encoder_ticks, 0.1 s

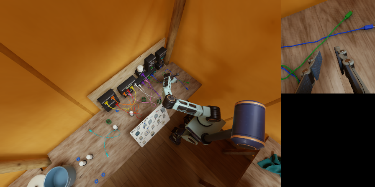R joints -38 79 -66 98 49 43 60, 517 -206 92, -7 -55 -83, -99 11 1, 35. Torso joints 420. Base. Camera 200 582 1453, 32 -25 -91, -68 -73 -3
1618,2946,1300,3165,2606,2536,2729,35,420,0,0,2048

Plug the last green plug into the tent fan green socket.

1687,2996,1262,3097,2604,2667,2875,35,419,0,0,2048
